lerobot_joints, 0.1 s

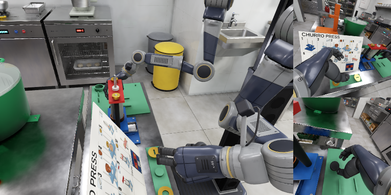R joints -52 21 77 85 5 -55 -6, 537 -200 83, 12 35 -93, 94 -34 -1, 33, tips 15 23 124, 24 71 126, 6 71 125, -10 40 66, -22 39 60. L joints -1 15 61 106 49 -114 -15, 387 286 251, 7 -74 -67, -100 -9 0, 59, tips 15 -9 124, 23 -84 125, 6 -84 125, -10 -41 66, -21 -39 60. Torso joints 675. Base. Camera 532 580 643, -17 -79 -59, -98 18 4
{"right_j1.pos": -51.5, "right_j2.pos": 20.9, "right_j3.pos": 77.0, "right_j4.pos": 84.8, "right_j5.pos": 4.7, "right_j6.pos": -54.9, "right_j7.pos": -5.5, "right_grip.pos": 35, "right_thumb_x.pos": 15.1, "right_thumb_y.pos": 22.5, "right_thumb_z.pos": 124.0, "right_index_x.pos": 24.1, "right_index_y.pos": 70.8, "right_index_z.pos": 125.5, "right_middle_x.pos": 6.3, "right_middle_y.pos": 70.7, "right_middle_z.pos": 125.3, "right_ring_x.pos": -9.9, "right_ring_y.pos": 40.0, "right_ring_z.pos": 65.8, "right_little_x.pos": -21.7, "right_little_y.pos": 39.0, "right_little_z.pos": 59.8, "left_j1.pos": -0.5, "left_j2.pos": 15.3, "left_j3.pos": 61.1, "left_j4.pos": 106.3, "left_j5.pos": 49.1, "left_j6.pos": -114.0, "left_j7.pos": -15.3, "left_grip.pos": 62, "left_thumb_x.pos": 14.6, "left_thumb_y.pos": -9.3, "left_thumb_z.pos": 124.3, "left_index_x.pos": 23.3, "left_index_y.pos": -83.8, "left_index_z.pos": 125.1, "left_middle_x.pos": 6.2, "left_middle_y.pos": -83.7, "left_middle_z.pos": 125.3, "left_ring_x.pos": -9.9, "left_ring_y.pos": -40.6, "left_ring_z.pos": 65.6, "left_little_x.pos": -21.5, "left_little_y.pos": -38.6, "left_little_z.pos": 59.5, "t1.pos": 675.1, "forward.pos": 0.0, "left.pos": 0.0, "turn_left.pos": 0.0}

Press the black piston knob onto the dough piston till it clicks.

{"right_j1.pos": -51.6, "right_j2.pos": 20.8, "right_j3.pos": 77.0, "right_j4.pos": 84.8, "right_j5.pos": 4.8, "right_j6.pos": -54.8, "right_j7.pos": -5.5, "right_grip.pos": 36, "right_thumb_x.pos": 15.1, "right_thumb_y.pos": 20.5, "right_thumb_z.pos": 124.0, "right_index_x.pos": 24.1, "right_index_y.pos": 73.3, "right_index_z.pos": 125.5, "right_middle_x.pos": 6.3, "right_middle_y.pos": 73.2, "right_middle_z.pos": 125.3, "right_ring_x.pos": -10.0, "right_ring_y.pos": 39.9, "right_ring_z.pos": 65.1, "right_little_x.pos": -21.5, "right_little_y.pos": 39.0, "right_little_z.pos": 59.9, "left_j1.pos": -0.5, "left_j2.pos": 15.3, "left_j3.pos": 61.1, "left_j4.pos": 106.3, "left_j5.pos": 49.1, "left_j6.pos": -114.1, "left_j7.pos": -15.3, "left_grip.pos": 62, "left_thumb_x.pos": 14.7, "left_thumb_y.pos": -8.5, "left_thumb_z.pos": 124.3, "left_index_x.pos": 23.3, "left_index_y.pos": -83.9, "left_index_z.pos": 125.1, "left_middle_x.pos": 6.2, "left_middle_y.pos": -84.5, "left_middle_z.pos": 125.1, "left_ring_x.pos": -9.9, "left_ring_y.pos": -40.7, "left_ring_z.pos": 65.1, "left_little_x.pos": -21.3, "left_little_y.pos": -38.6, "left_little_z.pos": 59.6, "t1.pos": 675.1, "forward.pos": 0.1, "left.pos": 0.0, "turn_left.pos": 0.0}
